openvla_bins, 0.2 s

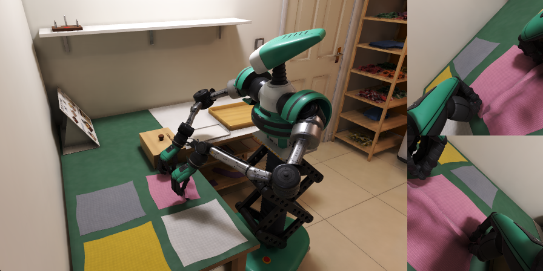R -163 177 1374, 1 88 47, -86 25 -46, 9, tips 14 34 124, 21 46 124, 4 68 124, -12 52 122, -28 90 109. L -95 230 1196, 1 89 46, 97 -13 22, 0, tips 14 -44 122, 22 -53 126, 3 -50 125, -13 -51 121, -27 -53 110. Base. Camera 815, 0 -88 -47

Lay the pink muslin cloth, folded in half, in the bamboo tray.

128 127 127 128 128 128 0 128 128 128 128 128 128 128 128 128 128 128 128 128 128 128 129 129 129 128 128 128 24 128 140 129 128 116 130 127 118 129 127 118 130 126 120 129 128 128 128
